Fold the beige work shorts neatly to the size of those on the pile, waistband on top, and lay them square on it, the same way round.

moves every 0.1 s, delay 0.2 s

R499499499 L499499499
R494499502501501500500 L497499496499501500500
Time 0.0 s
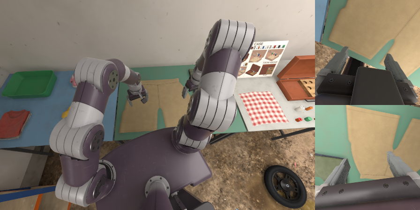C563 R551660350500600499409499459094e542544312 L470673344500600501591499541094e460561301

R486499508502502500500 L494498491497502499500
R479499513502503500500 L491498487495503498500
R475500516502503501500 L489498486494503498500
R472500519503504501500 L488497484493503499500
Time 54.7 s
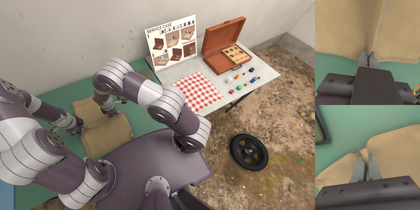C563 R434678323498600503548503412012e473564304 L389678298498600503547503412007e407555279

R502480500502500501500 L500480500502500501500
R502480500502500501500 L500480500502500501500
R501480501503500501500 L501480501502500501500
R501480501503500501500 L501480501503500501500
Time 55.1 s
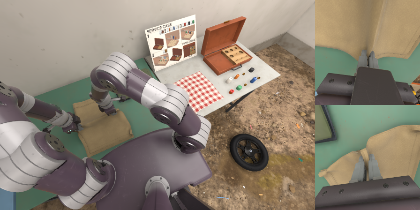C563 R434670323497600505547506412012e476558302 L388669299497600505547506412007e411548275

R501480502503500502500 L500480501504500502500
R500480502504500502500 L499480502503500502500
R500480502504501501500 L500481502503500502500
R500481502503500501500 L500482502503500502500
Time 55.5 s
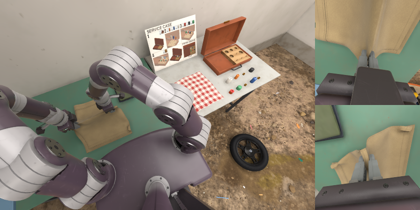C563 R434662324494599509547511413012e480552299 L388661299495599510547511413007e415542270

R500483502503500501500 L500482502503500501500
R500484502503500502500 L500483502503500501500
R501485502503500502500 L499485502503500502500
R501485502503500501500 L500486501502500502500
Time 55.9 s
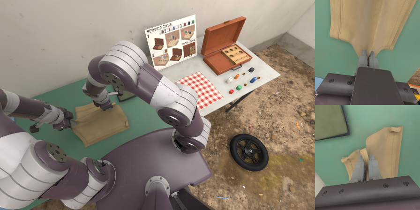C563 R433655325492599514547516413012e484548297 L388654300493599514547516413007e420538265

R501487501 L500487501502500501500
R501490501502500501500 L500489501
R501494501 L500494500501500501500
hold
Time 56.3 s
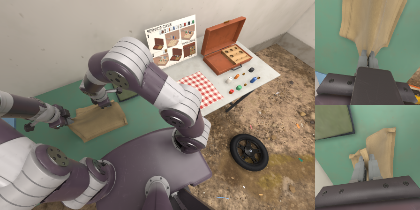C563 R432649326490598517546520414012e486545296 L387648301491598518547520414007e422535262

hold
hold
hold
hold
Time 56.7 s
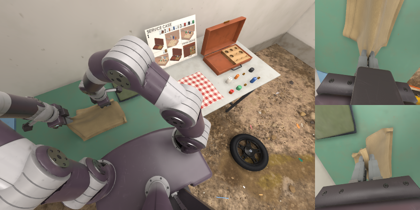C563 R432648326490598518546521414012e487544296 L387647301490598518547521414007e423535262

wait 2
R501498500 L501497500
R501493500e499494500 L501493500e499494501
R502486499e499487500 L501486499e499487501
R502480499e499481500 L501480499e499481500
R502475499e500478500 L501474499e501477499
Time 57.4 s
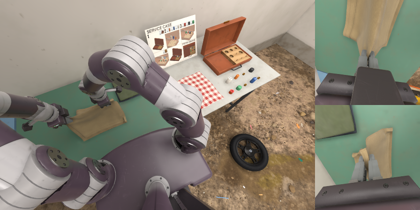C563 R432648326490598518546521414012e487544295 L387647301490598518547521414007e423535262

R502471500e501476499 L501470499e503475497
R501474500e500477500 L501474499e501477499
R501477500e499479500 L501478499e499479501
R501477500e499479500 L501478500e499479501
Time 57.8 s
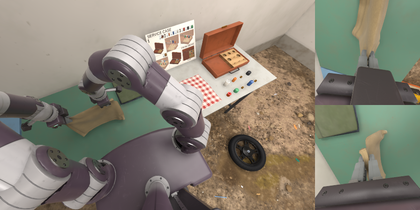C563 R432647326490598518546521414012e487544295 L387646302490598518547521414007e423534261

R502478499e499479500 L501478500e500479500
R502478499e500479500 L502477499e500479500
R502478499e499480500 L502478498e500479500
R502480500e498480501 L501480499e498480501
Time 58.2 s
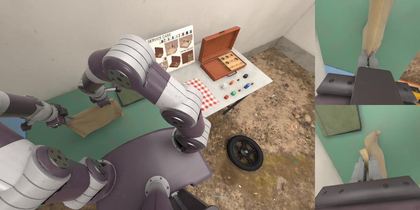C563 R432647326490598518546521414012e487544295 L387646302490598518547521414007e424534261

R501485500e496483502 L501485500e496483504
R501492500 L501491500e497491502
hold
R502498499
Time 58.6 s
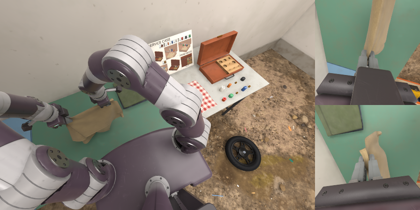C563 R432649326490598518546521414012e486545296 L387648302490598518547521414007e422535262

hold
hold
hold
hold
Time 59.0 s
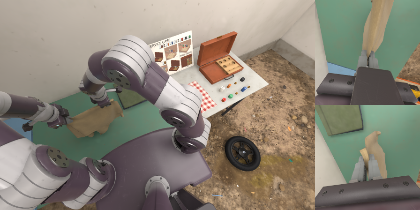C563 R432648326490598518546521414012e486544296 L387647302490598518547521414007e423535262

hold
hold
hold
hold
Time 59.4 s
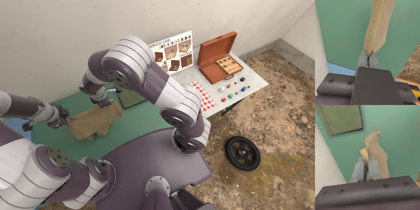C563 R432648326490598518546521414012e487544296 L387647302490598518547521414007e423535262

hold
hold
hold
hold
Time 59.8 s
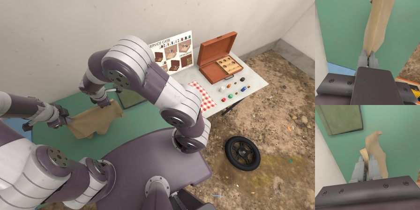C563 R432648326490598518546521414012e486544296 L387647302490598518547521414007e423535262

hold
hold
hold
hold
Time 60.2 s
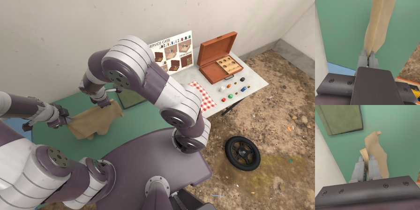C563 R432648326490598518546521414012e486544296 L387647302490598518547521414007e423535262

hold
hold
hold
hold
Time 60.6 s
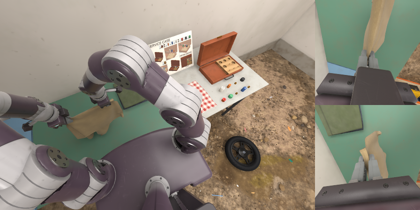C563 R432648326490598518546521414012e487544296 L387647302490598518547521414007e423535262

hold
hold
hold
hold
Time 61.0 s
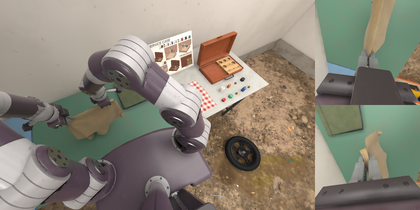C563 R432648326490598518546521414012e487544296 L387647302490598518547521414007e423535262

hold
hold
hold
hold
